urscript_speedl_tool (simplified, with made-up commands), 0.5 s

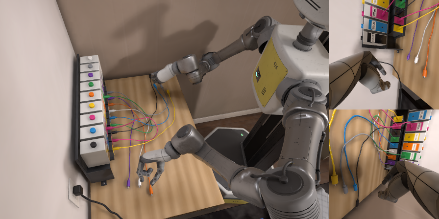R -6 831 866, -41 62 67, -75 18 -63, 11, tips 15 31 134, 17 70 135, 7 47 80, -11 44 71. L -29 791 274, -19 75 -64, 96 0 -29, 12, tips 15 -31 134, 16 -70 136, 6 -47 80, -11 -43 71. Base. Camera 966, 4 79 61, 100 -4 0

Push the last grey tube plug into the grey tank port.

right: speedl(in_tool([0.076, -0.076, 0.085, 0.07, 0.34, 0.51]), a=5)
right: rq_move(229)
right: set_thumb([0.000, 0.000, 0.000])
right: set_index([0.000, 0.000, 0.000])
right: set_middle([0.000, 0.000, 0.000])
right: set_ring([0.000, 0.000, 0.000])
left: speedl(in_tool([0.000, 0.000, 0.000, 0.00, 0.00, 0.00]), a=5)
left: rq_move(227)
left: set_thumb([0.000, 0.000, 0.000])
left: set_index([0.000, 0.000, 0.000])
left: set_middle([0.000, 0.000, 0.000])
left: set_ring([0.000, 0.000, 0.000])
set_base([0.000, 0.000, 0.000])
